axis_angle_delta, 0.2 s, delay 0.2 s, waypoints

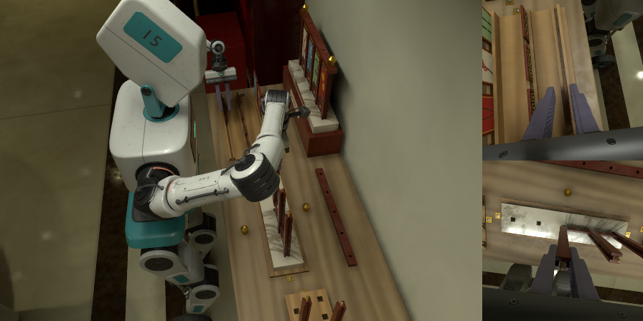R 387 -46 1054, 0 0 -100, 6 -100 0, 20. L 240 466 854, 3 -44 -90, -100 -7 0, 25. Base. Camera 261 -856 2029, 1 65 -76, 99 -9 -6

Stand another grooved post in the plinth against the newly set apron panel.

right position: 0.0 0.0 0.1; rotation: -0.93 -0.22 0.31 0.4; gripper: 0.0
left position: -0.5 2.0 -0.2; rotation: 0.31 -0.21 -0.93 0.4
base: 0.0 0.0 0.0
